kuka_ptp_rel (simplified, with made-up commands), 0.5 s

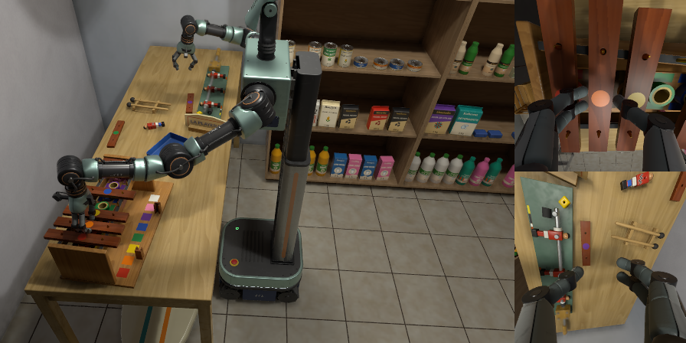R joints 11 70 113 66 -100 10, 458 -474 256, 19 -11 -98, 97 19 16, 47, tips 0 -33 145, 12 31 147, -12 32 147. L joints 61 30 40 14 -104 61, 615 529 203, 0 0 -100, -9 -100 0, 35, tips 0 27 145, 12 -26 146, -12 -25 146. Torso joints 766. Base. Camera 84 1385 1260, -2 -74 -67, -100 -3 5

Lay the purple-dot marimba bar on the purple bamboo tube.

R: PTP_REL {A1 -1.40, A2 -3.15, A3 -4.49, A4 -2.39, A5 0.23, A6 -3.53}
R: GRIP(47.3)
L: PTP_REL {A1 0.62, A2 0.79, A3 4.03, A4 0.59, A5 -3.20, A6 0.45}
L: GRIP(43.6)
L: SET_thumb({thumb_x 0.0, thumb_y 5.0, thumb_z 0.0})
L: SET_index({index_x 0.0, index_y -4.3, index_z 0.1})
L: SET_middle({middle_x 0.0, middle_y -4.8, middle_z 0.0})
